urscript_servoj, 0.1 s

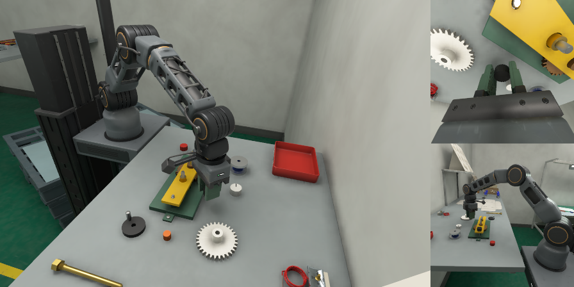R joints 34 40 75 0 66 -78, 512 -311 60, -1 0 -100, -69 72 1, 27. Torso joints 479. Base. Camera 621 -750 482, -19 83 -53, 97 25 5
servoj([0.6005, 0.7058, 1.3010, -0.0058, 1.1444, -1.3627])
rq_move(182)
set_torso([0.479])
set_base([0.000, 0.000, 0.0000])

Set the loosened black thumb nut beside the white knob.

servoj([0.5677, 0.7571, 1.2481, -0.0055, 1.1416, -1.1899])
rq_move(255)
set_base([0.000, 0.000, -0.0002])
